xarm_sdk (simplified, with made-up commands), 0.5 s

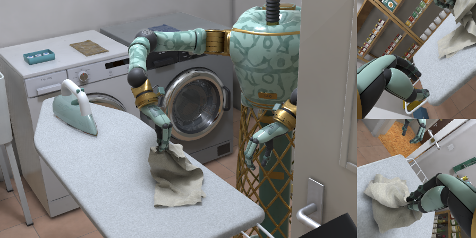R 486 -230 994, 15 1 -99, 57 81 9, 0, tips 11 32 105, 21 39 104, 2 43 106. L 503 32 982, 19 -13 -97, -74 63 -23, 30, tips 12 -18 104, 18 -60 105, 3 -60 105. Camera 1613 223 1642, -85 -30 -42, -31 95 -6
right.set_servo_cartesian([486.2, -229.8, 993.7, 174.7, 6.5, 144.3])
right.set_gripper_position(0)
right.move_thumb(11.1, 32.2, 105.4)
right.move_index(21.1, 38.8, 104.4)
right.move_middle(1.9, 43.0, 106.0)
left.set_servo_cartesian([503.3, 32.3, 981.8, -166.5, 1.4, -130.2])
left.set_gripper_position(312)
left.move_thumb(12.5, -18.0, 104.4)
left.move_index(17.7, -60.3, 105.1)
left.move_middle(3.4, -60.1, 105.2)

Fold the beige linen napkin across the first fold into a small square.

right.set_servo_cartesian([478.9, -232.4, 995.0, 175.1, 6.5, 146.7])
right.move_thumb(14.6, 51.7, 98.0)
right.move_index(15.7, 28.7, 99.4)
right.move_middle(3.6, 36.3, 102.4)
left.set_servo_cartesian([503.5, 32.6, 981.7, -166.5, 1.5, -130.2])
left.set_gripper_position(311)
left.move_thumb(12.6, -18.0, 104.3)
left.move_index(17.9, -60.6, 105.1)
left.move_middle(3.4, -60.2, 105.2)
